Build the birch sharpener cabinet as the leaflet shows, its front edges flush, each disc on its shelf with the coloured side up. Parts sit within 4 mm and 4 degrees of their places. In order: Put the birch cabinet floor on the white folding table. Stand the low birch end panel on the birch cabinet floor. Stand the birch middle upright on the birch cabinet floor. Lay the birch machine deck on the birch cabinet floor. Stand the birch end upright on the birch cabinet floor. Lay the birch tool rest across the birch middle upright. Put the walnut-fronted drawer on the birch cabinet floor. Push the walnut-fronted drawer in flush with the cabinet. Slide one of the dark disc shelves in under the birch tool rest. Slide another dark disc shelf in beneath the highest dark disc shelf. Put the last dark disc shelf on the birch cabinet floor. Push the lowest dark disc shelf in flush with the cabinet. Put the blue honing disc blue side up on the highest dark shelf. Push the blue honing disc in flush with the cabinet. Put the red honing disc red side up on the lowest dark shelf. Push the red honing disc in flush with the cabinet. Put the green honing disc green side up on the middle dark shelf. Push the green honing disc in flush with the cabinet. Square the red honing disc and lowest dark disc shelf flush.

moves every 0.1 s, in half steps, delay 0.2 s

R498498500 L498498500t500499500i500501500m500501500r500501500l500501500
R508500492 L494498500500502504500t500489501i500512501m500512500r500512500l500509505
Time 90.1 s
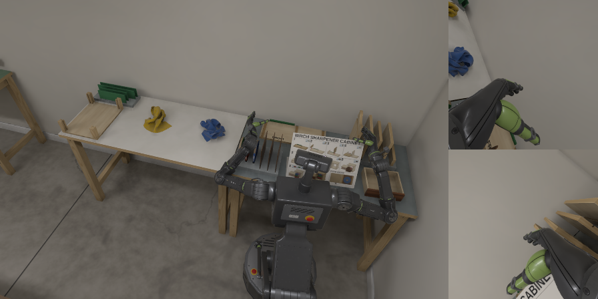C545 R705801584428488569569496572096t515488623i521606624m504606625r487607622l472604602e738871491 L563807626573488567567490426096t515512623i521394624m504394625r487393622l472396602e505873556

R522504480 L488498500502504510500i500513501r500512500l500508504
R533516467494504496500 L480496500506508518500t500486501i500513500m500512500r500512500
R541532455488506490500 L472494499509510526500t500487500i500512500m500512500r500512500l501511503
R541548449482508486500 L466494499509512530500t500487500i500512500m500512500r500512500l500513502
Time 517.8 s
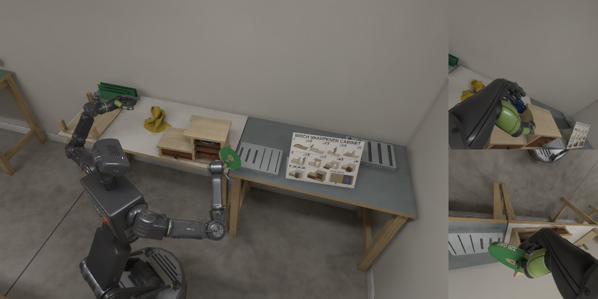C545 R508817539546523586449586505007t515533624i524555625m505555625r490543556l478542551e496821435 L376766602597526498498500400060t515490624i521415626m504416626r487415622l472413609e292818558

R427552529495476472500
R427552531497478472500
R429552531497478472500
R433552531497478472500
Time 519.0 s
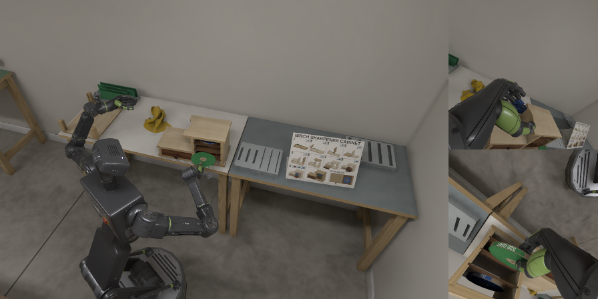C545 R473843556519513597496599488007t515533624i524555625m505555624r490543556l478542551e487833447 L376766602597526498498500400060t515490624i521415626m504416626r487415622l472413609e292818558

R502502508506502496500
R504508522514502494500t500520493i497489496
R507514532518500492500
R509514538518500490500
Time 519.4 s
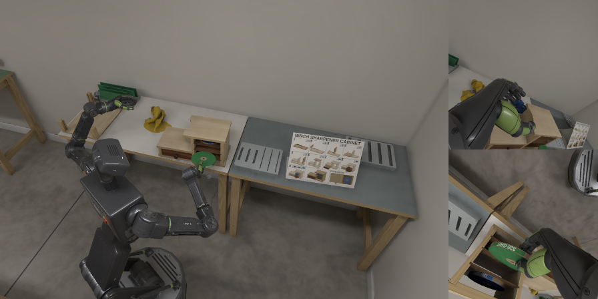C545 R474843558520509598498600491007t515533624i524555625m505555624r490543556l478542551e486834447 L376766602597526498498500400060t515490624i521415626m504416626r487415622l472413609e292818558

R511510548514500492500
R513508556508500496500
R513506560506500498500
R513506560504500500500
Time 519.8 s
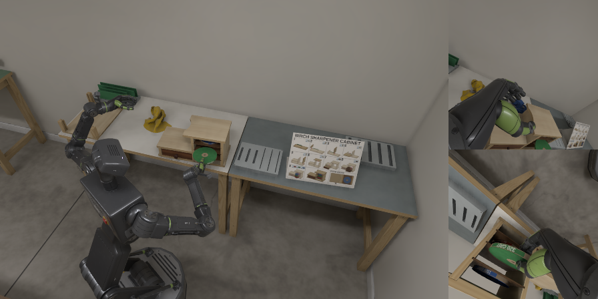C545 R476846568520498598504600502007t514533624i523555626m505555624r490543556l478542551e483838450 L376766602597526498498500400060t515490624i521415626m504416626r487415622l472413609e292818558

R513506558504500500500
R511506552506500500500
R507510534506500500500
R504512516506500498500
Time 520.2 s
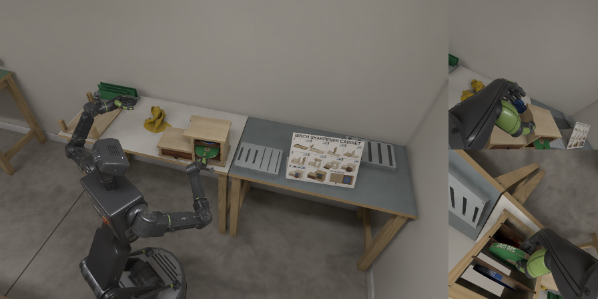C545 R479848582520494598505600505007t514533624i523555626m505555624r490543556l478542551e478837460 L376766602597526498498500400060t515490624i521415626m504416626r487415622l472413609e292818558

hold
R498500498502500500500
hold
hold
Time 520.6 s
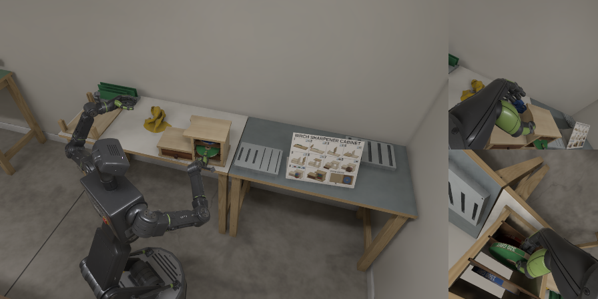C545 R479850586520491598505600508007t514533624i523555626m505555624r490543556l478542551e476837464 L376766602597526498498500400060t515490624i521415626m504416626r487415622l472413609e292817558

Rt501515495i499492497m501493497
Rt500505499i500497499m500498499
Rt500499500i500501500m500501500
Rt500497500i500503500m499503500
Rt500495500i500505500m499505500
Rt500495499i500509499m500508500r500499502l501498502
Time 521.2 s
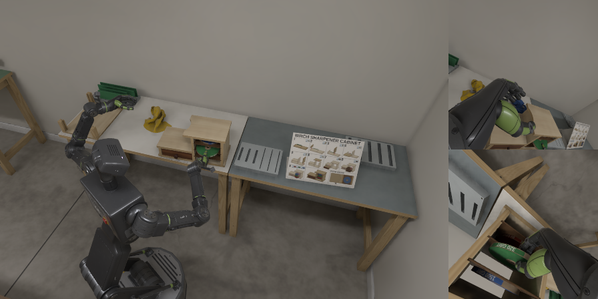C545 R479850586520491598505600508011t514531625i524557626m505557625r490543556l478542551e475838464 L376766602597526498498500400060t515490624i521415626m504416626r487415622l472413609e292818558

Rt500499500i500507500r500498506l501497504
Rt501501500i500504500m501504501r500499504l500499504
Rt501502500r500499503l500499503
Rm501500500r500500502
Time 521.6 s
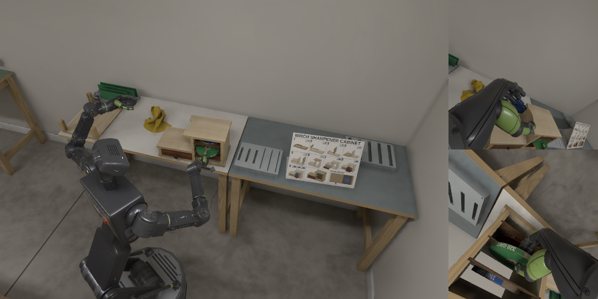C545 R479850586520491598505600508022t514527624i524564625m505564625r490541560l479540554e475838464 L376766602597526498498500400060t515490624i521415626m504416626r487415622l472413609e292818558

Rm501500500l500500502
Rr500500502l500500502
Rr500500502
R500498494r500500502l501500502
R498498478r500500502
R493498462
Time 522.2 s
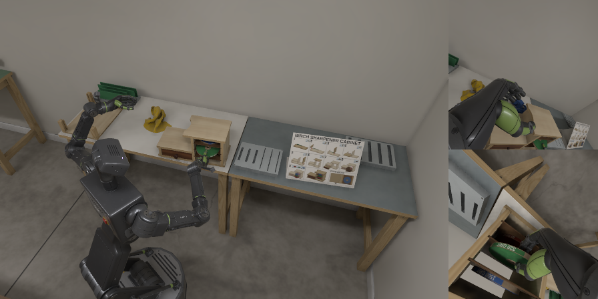C545 R479850586520491598505600508021t515529624i524565625m506564625r490541563l478539557e475838464 L376766602597526498498500400060t515490624i521415626m504416626r487415622l472413609e292818558

R491496450r500499501l500500501
R491496448r500499501
R493498464496500502500e514498478
R496502482492500504500
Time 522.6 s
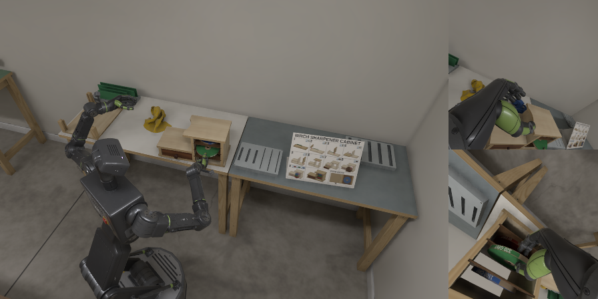C545 R478851579520491598505600508021t515529624i524565625m506564625r490541565l479539559e477840458 L376766602597526498498500400060t515490624i521415626m504416626r487415622l472413609e292817558

R498502494490500504500
R498502498490500504500
R498500500490500504500
R498502498490500504500
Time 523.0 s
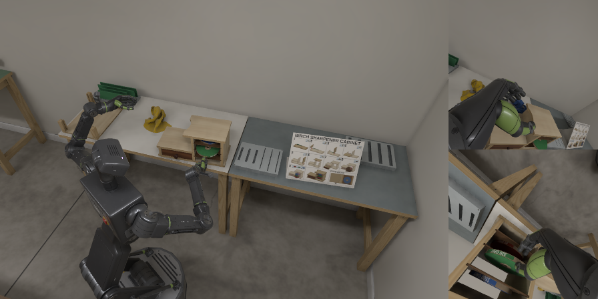C545 R477851574520497598503600503021t515529624i524565625m506564625r490540566l479539559e479839455 L376766602597526498498500400060t515490624i521415626m504416626r487415622l472413609e292818558

R500502498490500504500
R500500498492500504500
hold
hold
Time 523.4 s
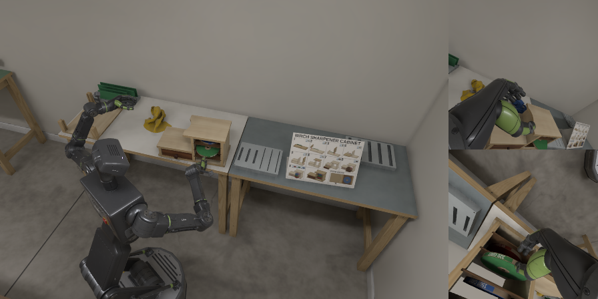C545 R477852575520505598500600495021t515529624i524565625m506564625r490540566l479539559e480837457 L376766602597526498498500400060t515490624i521415626m504416626r487415622l472413609e292818558

R498498510498500500500
R498498524498498500500
R501498532
R507500536
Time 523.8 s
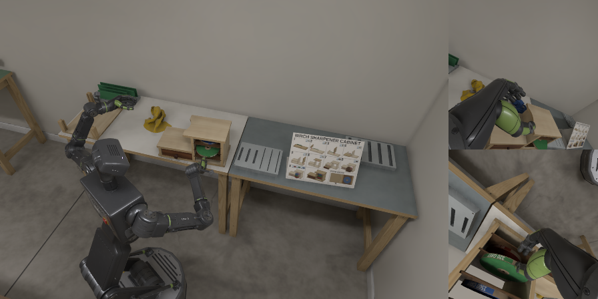C545 R477853576520507598499600493021t515529624i524565625m506564625r490540566l479539559e480836459 L376766602597526498498500400060t515490624i521415626m504416626r487415622l472413609e292818558

R509500536t500501500e493476534
R507498532e499468532
R504498518e500480520
Rt500502500
